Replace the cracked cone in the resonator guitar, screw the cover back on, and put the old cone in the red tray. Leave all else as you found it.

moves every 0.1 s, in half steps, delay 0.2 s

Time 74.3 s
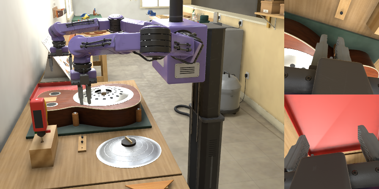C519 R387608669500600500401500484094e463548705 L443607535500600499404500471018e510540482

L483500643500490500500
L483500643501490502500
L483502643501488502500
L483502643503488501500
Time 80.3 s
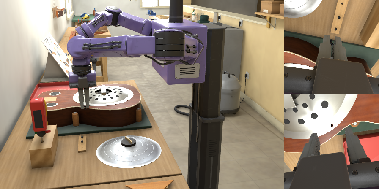C519 R435604612500600500401500484050e459537693 L446606514500600501402500481008e520542477

R578500409e488480418 L486624465
R565500422e492484430 L482618483
R547506448 L483592493499500503500
R529510469 L486564499
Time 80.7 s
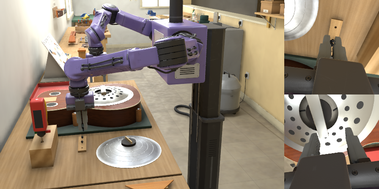C519 R450604594500600501401500484050e456532676 L444626504501600500401501484008e520548476

R513510486 L492536502
R504506495 L496516502
hold
hold
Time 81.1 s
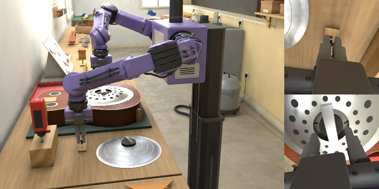C519 R454605590500600500401500484050e456532672 L443634503500600500401500484008e517551477

hold
L500502500
L501506502
L501512502
L501514502
L500514500
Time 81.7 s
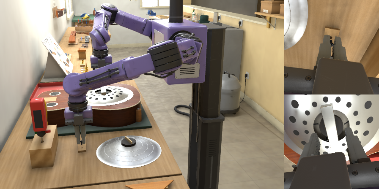C519 R454605590500600500401500484050e456532672 L442635503500600500401500484008e517551477

L500512500
L500510500
L500510500
L500508500
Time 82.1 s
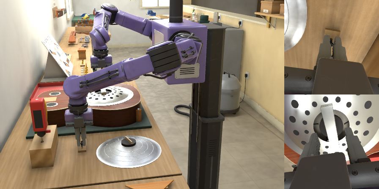C519 R454605590500600500401500484050e456532672 L443637504500600500401500484008e516551477

L500508500
L501508502
L501508502
hold
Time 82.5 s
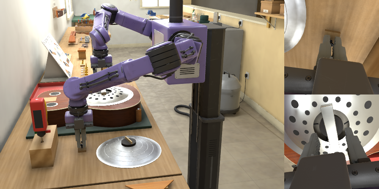C519 R454605590500600500401500484050e456532672 L443639503500600500401500484008e516552477

L500504500
hold
hold
hold
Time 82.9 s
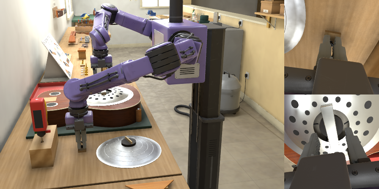C519 R454605590500600500401500484050e456532672 L443640504500600500401500484008e515552477

R500508500 L500498500500500500510
R501518502
R503530501
R501536502
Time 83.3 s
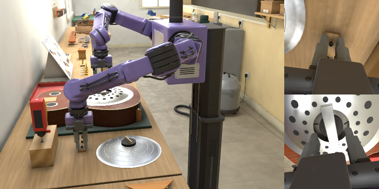C519 R454606590500600500401500484050e456532672 L443640504500600500401500484018e515552477

R500536500 L501490502
R500530500 L504478500
R500520500 L517458502500496500500
R500510500500500500460 L534444505500490500500
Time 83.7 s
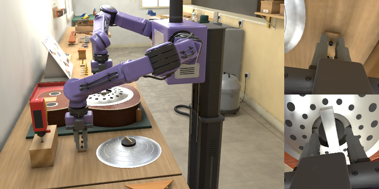C519 R454611590500600500401500484050e455534671 L443639504500600500401500484018e515552477

R502502499500500500460 L564434505500482500500
R502500499500500500460e497508504 L590438502500476500518
R500498500500500500479 L613456499500472500500
L624476495500472500500
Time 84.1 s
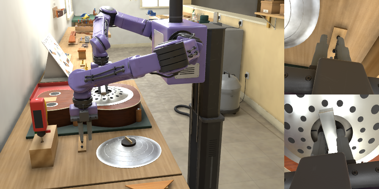C519 R454613590500600500401500483022e454535671 L451629504500600500403500476035e526550474

L630490492499472498500
L631496491501472497500
L621500493501474497500
R501498502 L607502493501476497500e619560523
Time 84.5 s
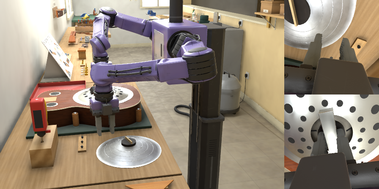C519 R454613590500600500401500483022e454536671 L468626503499600500407499463036e542556471

L581500495499482498500
L556500495499488498500
L530500497
hold
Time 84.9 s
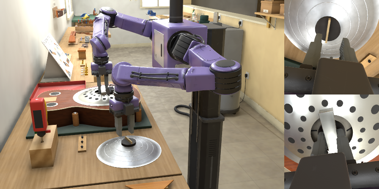C519 R454613590500600500401500484022e454536671 L485626502499600500413500451036e565567475

hold
hold
hold
L503500501
hold
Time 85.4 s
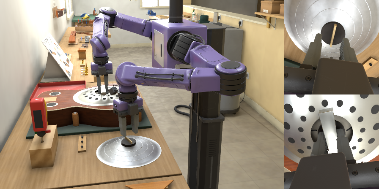C519 R454613590500600500401500483022e454536671 L487626502500600500413500450036e567568476

hold
R502496499
L500500500
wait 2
R501486502
R501470502
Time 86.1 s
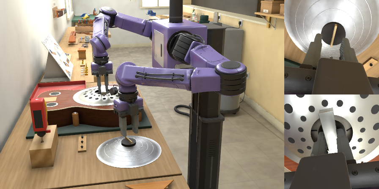C519 R454613590500600500401500483022e454536671 L487626502500600500413500450036e567568476

R499442503
R497420504
R485414515e516464526
R470426534
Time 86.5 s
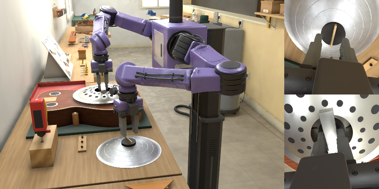C519 R454610590500600500401500484022e455534672 L487626502500600500413500450036e567568476

R446454560
R424476583
R410492600e514522586
R403496608e516528585
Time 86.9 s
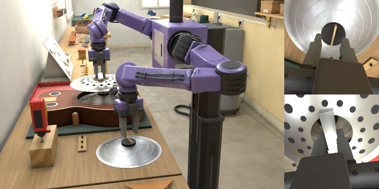C519 R450598594500600500401500483022e457529677 L487626502500600500413500450036e567567476

R403500611e516534582
R401500612
R399500613
R399498613
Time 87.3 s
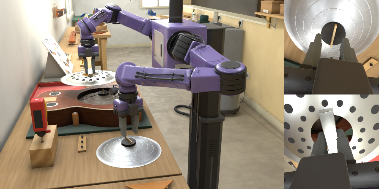C519 R435597611501600500401500483022e460533691 L487626502500600500413500450036e567568476

R401498612e517524545
R401498612e513528538
R401498612e509530529
R401498612
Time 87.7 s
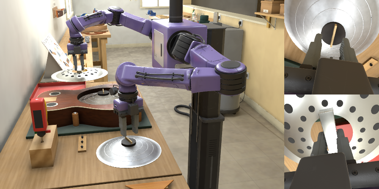C519 R419597629501600500401501483022e463537700 L487626502500600500413500450036e567567476

R401498612
R401498612
R400498610
R402502606
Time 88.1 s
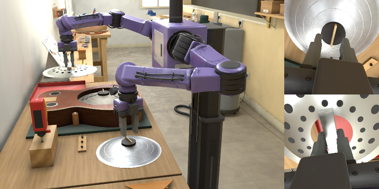C519 R403597647501600500401501483022e464542704 L487626502500600500413500450036e567568476

R416522592e482528478
R433546574
R456582546
R475608525
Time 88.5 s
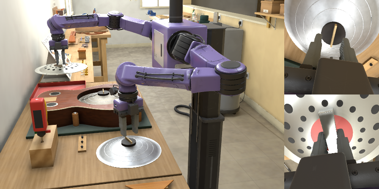C519 R387598664501600500401501483022e462544702 L487626502500600500413500450036e567568476

R490622507
R498618501
R501596497e493544495
R503568496
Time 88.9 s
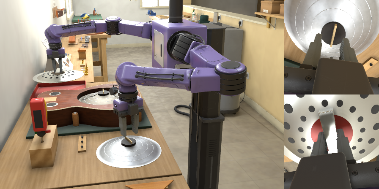C519 R381616671501600500401501484022e459553699 L487626502500600500413500450036e567568476

R502536495
hold
hold
hold
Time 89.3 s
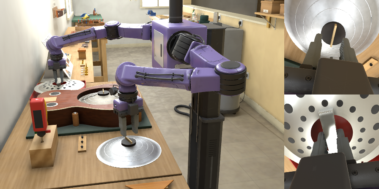C519 R381627671500600500401500484022e459557699 L487626502500600500413500450036e567568476

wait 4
R500498500
R499502498
R499506498
R500510500
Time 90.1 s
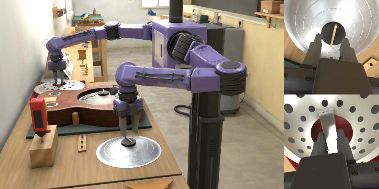C519 R381627670500600500401500483022e459557699 L487626502500600500413500450036e567568476

R500510500
R500512500
R500512500
R502512499
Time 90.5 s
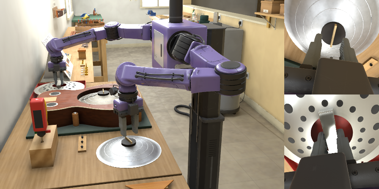C519 R381629670500600500401500484022e458558698 L487626502500600500413500450036e567568476

R502512499
R502510499
R502512499
R500512500
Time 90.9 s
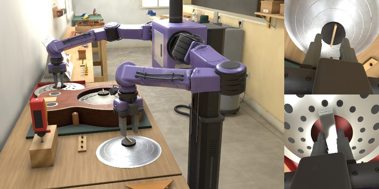C519 R381632670500600500401500483022e458559698 L487626502500600500413500450036e567568476

R500512500
R500512500
R503510501
R503508501
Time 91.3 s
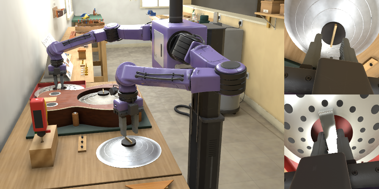C519 R381634670500600500401500484022e458560697 L487626502500600500413500450036e567568476

hold
hold
hold
R500502500500500500528
hold
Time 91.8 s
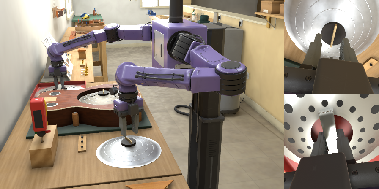C519 R381635670500600500401500484022e458561697 L487626502500600500413500450036e567568476

hold
hold
R500494500
R500484500
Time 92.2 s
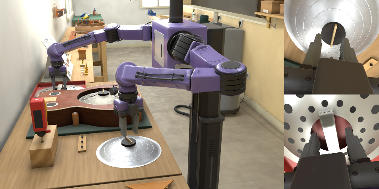C519 R381636670500600500401500484050e458561697 L487626502500600500413500450036e567568476

R500462500
R500436500
R503408496e507462512
R505384493e507456512
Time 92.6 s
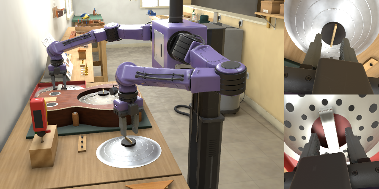C519 R381632670500600500401500484050e458560698 L487626502500600500413500450036e567568476

R518380479e511454517
R537394462
R558420438499500498486
R575452419
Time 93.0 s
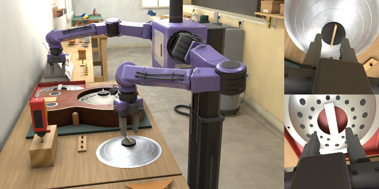C519 R382615668500600500401500484050e459553700 L487626502500600500413500450036e567567476

R587476404
R593492398e511482512
R596498395e504488503
R598500394
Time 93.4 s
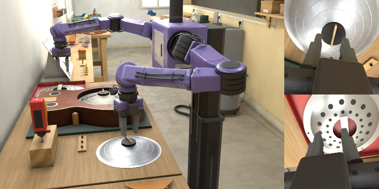C519 R394607656500600500401500484036e462547704 L487626502500600500413500450036e567567476

R598500394
R598502394
R599502393e487482471
R598502394500500500500e485480463
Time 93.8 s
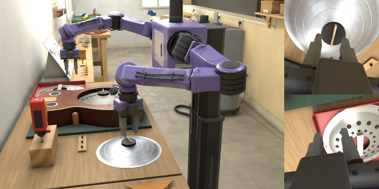C519 R409606639500600500401500484036e463544704 L487626502500600500413500450036e567567476

R598502394e481482456
R596500395e480482450
R596500395
R596500395
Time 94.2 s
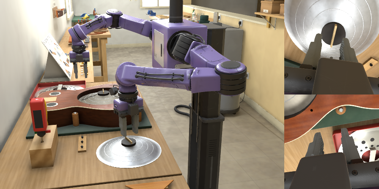C519 R425606622500600500401500484036e461541698 L487626502500600500413500450036e567568476

R594500396
R595500397e482478419
R588500406e485484420
R578500416
